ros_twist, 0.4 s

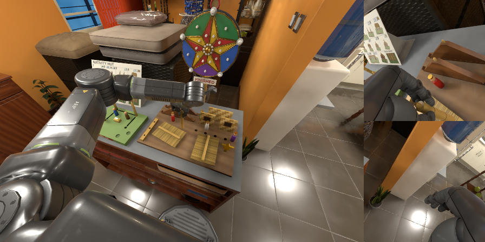R 382 -398 461, 0 0 -100, 98 -17 0, 96, tips 15 -12 123, 21 106 124, 4 106 125, -13 107 122, -28 104 102. L 500 180 181, 3 2 -100, -66 -75 -4, 6, tips 15 -34 124, 24 -54 125, 5 -58 125, -11 -42 56, -22 -42 51. Base. Head 20 46. Camera 73 26 611, 64 24 -73, 34 -94 -1

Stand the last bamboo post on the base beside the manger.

right_twist: {linear: {x: -0.001, y: 0.001, z: 0.001}, angular: {x: 0.00, y: 0.00, z: 0.00}}
right_gripper: {position: 0.096}
right_thumb: {thumb_x: 0.000, thumb_y: 0.000, thumb_z: 0.000}
right_index: {index_x: 0.000, index_y: 0.000, index_z: 0.000}
right_middle: {middle_x: 0.000, middle_y: 0.000, middle_z: 0.000}
right_ring: {ring_x: 0.000, ring_y: 0.000, ring_z: 0.000}
right_little: {little_x: 0.000, little_y: 0.000, little_z: 0.000}
left_twist: {linear: {x: -0.058, y: 0.231, z: -0.007}, angular: {x: 0.00, y: 0.00, z: 0.15}}
left_gripper: {position: 0.000}
left_thumb: {thumb_x: 0.000, thumb_y: 0.000, thumb_z: 0.000}
left_index: {index_x: 0.000, index_y: 0.000, index_z: 0.000}
left_middle: {middle_x: 0.000, middle_y: 0.000, middle_z: 0.000}
left_ring: {ring_x: 0.000, ring_y: 0.000, ring_z: 0.000}
left_little: {little_x: 0.000, little_y: 0.000, little_z: 0.000}
cmd_vel: {linear: {x: 0.000, y: 0.000}, angular: {z: 0.000}}
head: {pan: 0.00, tilt: 0.00}
